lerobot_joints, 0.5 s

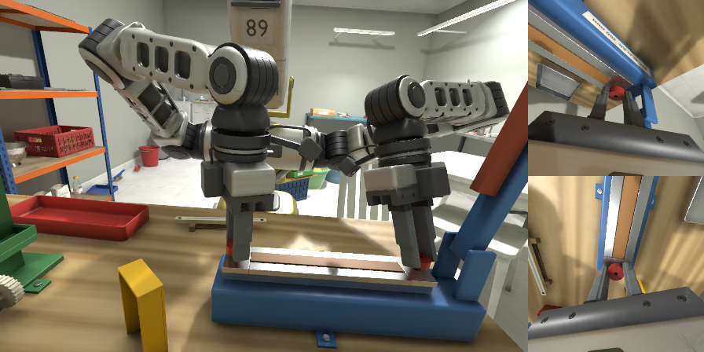R joints 130 7 -118 78 -46 81 -56, 450 -9 100, -1 0 -100, 92 39 0, 25. L joints 134 48 -115 114 -86 87 -91, 448 235 102, 37 20 -91, -48 88 0, 26. Torso joints 220. Base. Camera 742 23 295, -95 -1 -32, -3 100 7
{"right_j1.pos": 130.1, "right_j2.pos": 7.3, "right_j3.pos": -118.2, "right_j4.pos": 78.1, "right_j5.pos": -45.7, "right_j6.pos": 81.3, "right_j7.pos": -55.7, "right_grip.pos": 23, "left_j1.pos": 133.7, "left_j2.pos": 48.4, "left_j3.pos": -114.9, "left_j4.pos": 114.5, "left_j5.pos": -85.7, "left_j6.pos": 86.8, "left_j7.pos": -91.1, "left_grip.pos": 23, "t1.pos": 219.8, "forward.pos": 0.0, "left.pos": 0.0, "turn_left.pos": 0.0}

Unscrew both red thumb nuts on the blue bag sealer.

{"right_j1.pos": 123.1, "right_j2.pos": 10.4, "right_j3.pos": -107.6, "right_j4.pos": 78.0, "right_j5.pos": -55.5, "right_j6.pos": 87.1, "right_j7.pos": -119.1, "right_grip.pos": 0, "left_j1.pos": 130.6, "left_j2.pos": 29.3, "left_j3.pos": -121.8, "left_j4.pos": 90.9, "left_j5.pos": -69.4, "left_j6.pos": 102.8, "left_j7.pos": -35.3, "left_grip.pos": 0, "t1.pos": 219.5, "forward.pos": -0.1, "left.pos": 0.0, "turn_left.pos": 0.0}
